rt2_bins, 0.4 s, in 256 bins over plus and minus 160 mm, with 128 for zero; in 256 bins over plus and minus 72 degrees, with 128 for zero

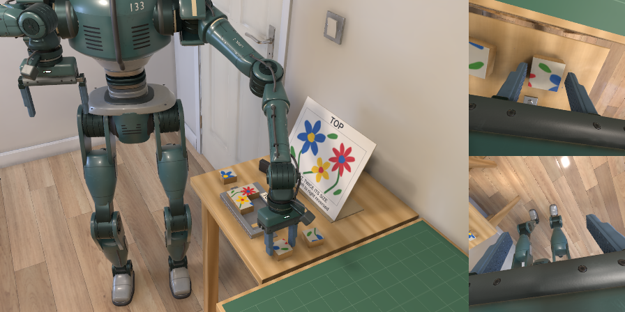R 396 -129 1147, 0 0 -100, 0 -100 0, 110. L 598 382 828, 12 5 -99, 32 -95 0, 57. Base. Camera 1357 113 1666, -80 15 -58, 16 99 3

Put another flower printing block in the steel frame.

0 128 128 128 128 128 128 0 128 128 126 128 128 128 123 128 128 128
